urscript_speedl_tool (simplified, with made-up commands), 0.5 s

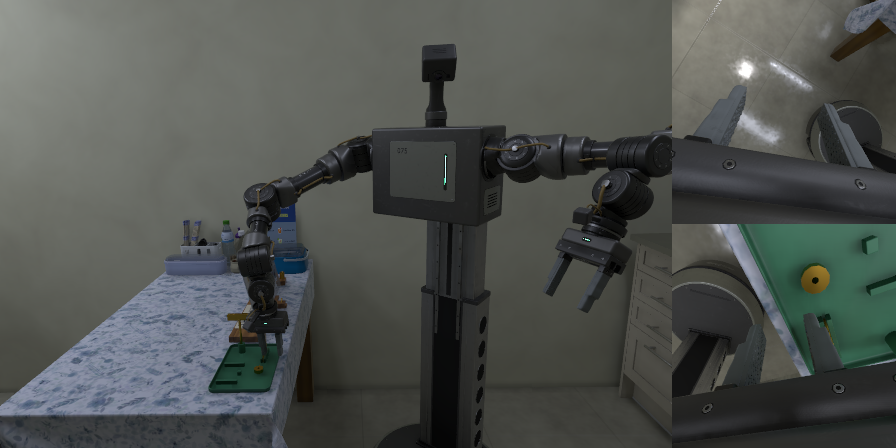R -206 640 1164, 6 99 10, -98 4 19, 38. L 412 323 755, -48 86 -15, -31 0 95, 70. Base. Camera 705, -1 23 97, 100 3 0

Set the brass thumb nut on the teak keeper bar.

right: speedl(in_tool([0.043, 0.058, -0.018, -0.08, -0.04, -0.19]), a=5)
right: rq_move(167)
left: speedl(in_tool([0.000, 0.000, 0.000, 0.00, 0.00, 0.00]), a=5)
left: rq_move(93)
set_base([0.000, 0.000, 0.000])
